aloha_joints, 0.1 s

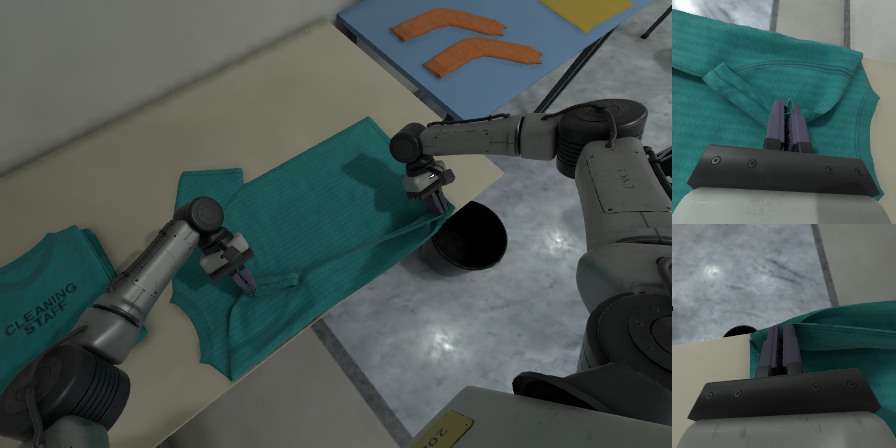R joints 55 62 -90 87 98 -106 27, 325 -438 38, -79 0 -62, 0 100 0, 4. L joints 63 9 -92 59 111 -104 52, 439 28 47, -79 0 -62, 0 100 -1, 5. Torso joints 378. Base. Head -37 66. Camera 207 -36 704, 32 -24 -92, -60 -80 0
[1.099, 0.152, -1.600, 1.036, 1.930, -1.813, 0.914, 0.05, 0.964, 1.077, -1.568, 1.520, 1.704, -1.843, 0.464, 0.04, 0.378, 0.000, 0.000, 0.000, -0.648, 1.157]

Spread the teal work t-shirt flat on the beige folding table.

[1.096, 0.127, -1.605, 0.975, 1.916, -1.821, 0.882, 0.07, 0.962, 1.069, -1.568, 1.502, 1.700, -1.842, 0.453, 0.00, 0.378, 0.000, 0.000, 0.000, -0.648, 1.157]
